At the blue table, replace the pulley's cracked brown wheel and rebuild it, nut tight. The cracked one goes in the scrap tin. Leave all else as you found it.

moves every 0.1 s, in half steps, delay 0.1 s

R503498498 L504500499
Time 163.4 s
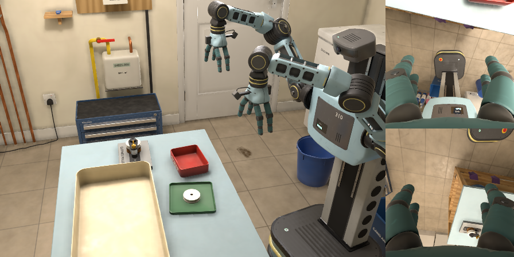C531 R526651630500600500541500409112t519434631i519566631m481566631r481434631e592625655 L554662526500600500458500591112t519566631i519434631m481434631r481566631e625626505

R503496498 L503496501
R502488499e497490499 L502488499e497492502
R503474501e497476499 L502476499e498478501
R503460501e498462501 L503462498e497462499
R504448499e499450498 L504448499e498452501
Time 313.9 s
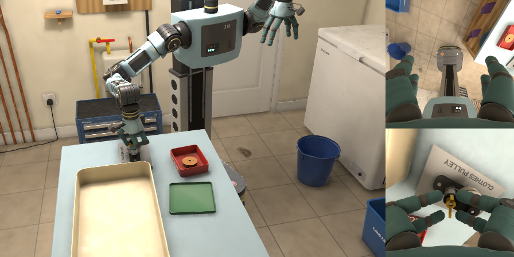C531 R447700540500600500428500570021t519481609i519518608m481519609r481482609e422660611 L581611591500600500418500443112t519566631i519434631m481434631r481566631e589576665

R499496503500340500500i500501501
R499498503499336498500
R501498502499336498500e486470497
R499498503500336500500
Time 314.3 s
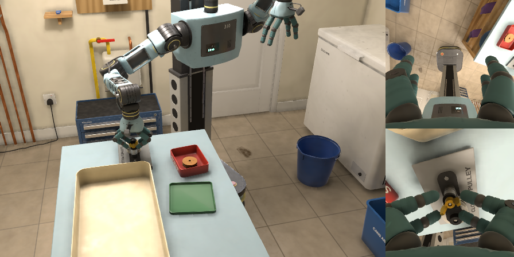C531 R447700541500600500400500492027t519479609i519522609m481522609r481478609e419655611 L581611592500600500418500443112t519566631i519434631m481434631r481566631e589576665

R501498504500336500500
R501498504500336500500
R502498503500334500500
R501498502500334500500e492474496
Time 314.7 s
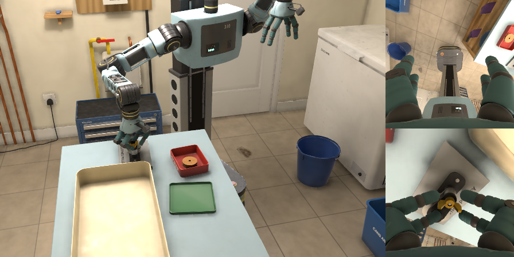C531 R447700541500600500444500417027t519479609i519522609m481522609r481478609e418651612 L581611592500600500418500443112t519566631i519434631m481434631r481566631e589576665

R501498502500334500500
R499498503500344500500t500505501i500495500m500495501r500505501
R499498503500384500500
R499498503500432500500t500505500i500495500m500495500r500505500
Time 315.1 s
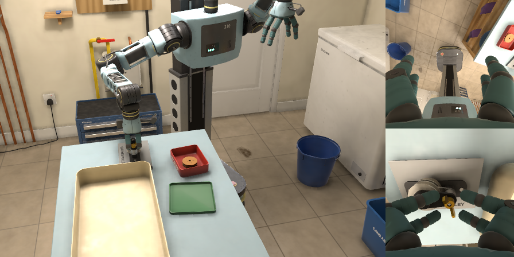C531 R447700541500600500519500402027t519479609i519522609m481522609r481478609e416648611 L581611592500600500418500443112t519566631i519434631m481434631r481566631e589576665

Rt500505500i500495500m500495500r500505500
Rt500505500i500495500m500495500r500505500
Rt500505500i500495500m500495500r500505500
Rt500505500i500495500m500495500r500505500
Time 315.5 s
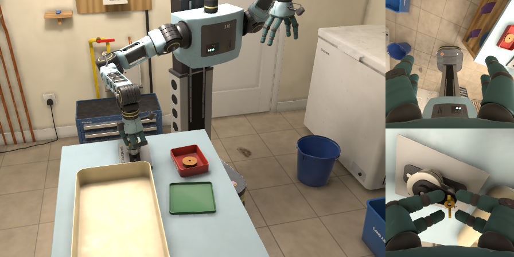C531 R447700541500600500556500417012t519486609i519515609m481515609r481485609e416648611 L581611592500600500418500443112t519566631i519434631m481434631r481566631e589576665

Rt500505500i500495500m500495500r500505500
Rt500505500i500495500m500495500r500505500
R501498502500508500500t500500499i500495500m500495500r500505500
R501498502500550500500i500499500m500499500r500505500
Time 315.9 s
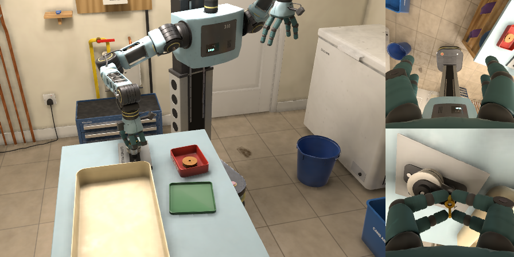C531 R446700541500600500556500417001t519492610i519509609m481509609r481491609e416648611 L581611592500600500418500443112t519566631i519434631m481434631r481566631e589576665

R501498502500598500500t500503497i500497497m500497497r500503497e503504498
R501498502500636500500t500507496i500494495m500493494r500506495
R502498503500654500500t500509494i500491492m500489491r500508492
R501496502500662500500t500508495m500490492e506514498
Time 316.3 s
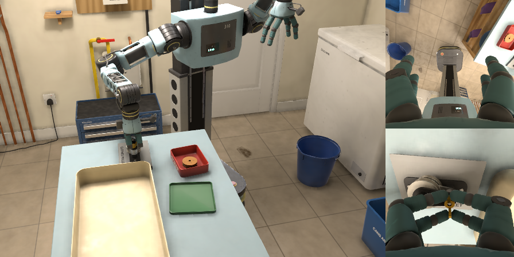C531 R446700541500600500519500402000t519492609i519507609m481508609r481493609e417649611 L581611592500600500418500443112t519566631i519434631m481434631r481566631e589576665

R501496502500664500500m500491493
R501496502500666500500i500492494r500508493
R501496502500666500500e509518499
R501496502500666500500
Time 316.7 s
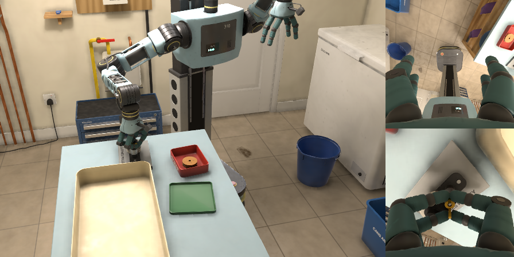C531 R447700541500600500446500416000t519493609i519507608m481507609r481493609e418652611 L581611592500600500418500443112t519566631i519434631m481434631r481566631e589576665

R501496502498664501500
R501496502501664502500e513524498
R501496502500664500500
R501496502500666500500
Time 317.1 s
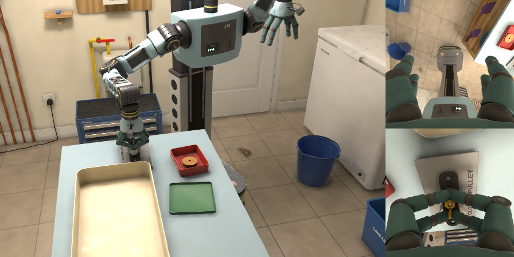C531 R447700541500600500400500501000t519493609i519507608m481507609r481493608e420656612 L581611592500600500418500443112t519566631i519434631m481434631r481566631e589576665

R501496502500658500500e517528496
R501496502501616502500
Rt500504497i500494496m500493495r500506495
R501496502500530500500t500501499i500498498m500498498r500502498
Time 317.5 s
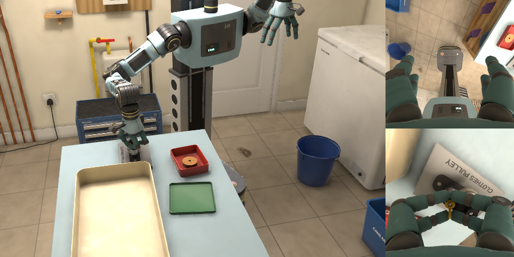C531 R447700541500600500434500575000t519493609i519507608m481507609r481493608e422660612 L581611592500600500418500443112t519566631i519434631m481434631r481566631e589576665

Rt500499500i500501500m500501500r500499500
R501496502500504500500t500497500i500503500m500503500r500497500
R501496502500492500500t500495500i500505500m500505500r500495500
R499498503500450500500t500487499i500514499m500513499r500486500
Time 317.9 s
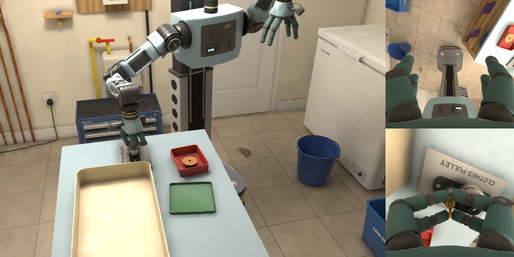C531 R447700541500600500445500583002t519491609i519509609m481510609r481491609e422661612 L581611592500600500418500443112t519566631i519434631m481434631r481566631e589576665

R499498503500402500500t500488500i500513500m500513499r500488500
R501498504500364500500t500492500i500508500m500508500
R501498504500346500500e482464498
R501498504500338500500r500499500
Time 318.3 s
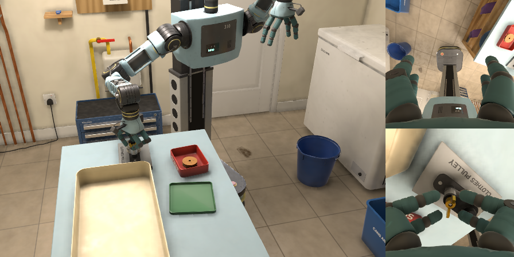C531 R447700540500600500416500555026t519479609i519522609m481522609r481480609e421659612 L581611592500600500418500443112t519566631i519434631m481434631r481566631e589576665

R499498503500336500500
R501498502500336500500
R501498502500336500500
R499498503499336498500e489472498
